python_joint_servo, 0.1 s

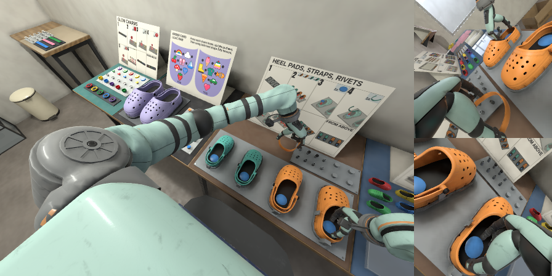R joints 74 76 -105 131 63 -65 105, 325 -249 45, -38 0 -93, 93 1 -38, 26, tips 13 12 104, 12 66 105, 6 37 62. L joints 58 14 -38 65 96 -88 -23, 521 -32 88, 0 0 -100, -1 100 0, 48, tips 12 3 105, 12 -77 105, 6 -37 56. Torso joints 290. Base. Camera 95 42 595, 43 35 -83, 57 -82 -5
right.servo_j([1.293, 1.325, -1.831, 2.294, 1.102, -1.128, 1.836])
right.gripper.move(0.026)
right.move_thumb(0.013, 0.012, 0.104)
right.move_index(0.012, 0.066, 0.105)
right.move_middle(0.006, 0.037, 0.062)
left.servo_j([1.019, 0.242, -0.656, 1.128, 1.681, -1.529, -0.401])
left.gripper.move(0.048)
left.move_thumb(0.012, 0.003, 0.105)
left.move_index(0.012, -0.077, 0.105)
left.move_middle(0.006, -0.037, 0.056)
torso.move(0.290)
base.move(0.000, 0.000, 0.000)

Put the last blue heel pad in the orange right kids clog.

right.servo_j([1.302, 1.320, -1.837, 2.297, 1.136, -1.140, 1.829])
right.move_index(0.012, 0.065, 0.105)
right.move_middle(0.006, 0.037, 0.061)
left.servo_j([1.019, 0.242, -0.656, 1.129, 1.681, -1.529, -0.400])
left.gripper.move(0.033)
left.move_thumb(0.012, -0.003, 0.106)
left.move_index(0.013, -0.072, 0.106)
left.move_middle(0.006, -0.037, 0.057)
